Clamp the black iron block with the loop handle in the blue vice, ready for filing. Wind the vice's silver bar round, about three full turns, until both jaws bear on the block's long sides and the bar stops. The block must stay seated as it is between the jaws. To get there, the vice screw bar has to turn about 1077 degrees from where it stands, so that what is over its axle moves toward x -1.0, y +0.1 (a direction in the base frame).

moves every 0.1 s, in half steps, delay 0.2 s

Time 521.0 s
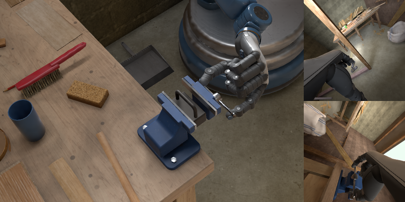C554 R512724406421501438560477423043t491526670i537621680m509562605r486557593l470555585e489680554 L624681503500600501436500577136t521516675i530352677m506351678r482350673l460353646e616683617

hold
R486494501475500491500t527474502
R486494501475500489500t526474502
Rt527474502i464521491
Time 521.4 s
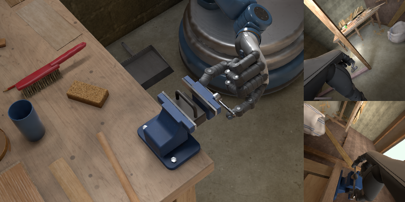C554 R512724406421502438559476423044t491526670i537620680m509562605r486557593l470555585e490681553 L624681503500600500436500577136t521516675i530352677m506351678r482350673l460353646e616683617

R486494501475500491500t526474502
R486494501473500491500t527474503
Rt526474503
R488494501475500491500t527474503
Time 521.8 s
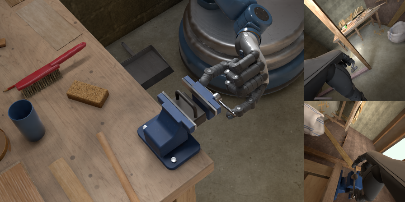C554 R512724406421502439559474424044t491526670i537620679m509562605r486557593l470555585e490681553 L624681503500600500436500577136t521516675i530352677m506351678r482350673l460353646e616683617

R486494501475500491500t526474503
R486494501473500491500t527474502
Rt526474502
R488494501475500489500t527473502
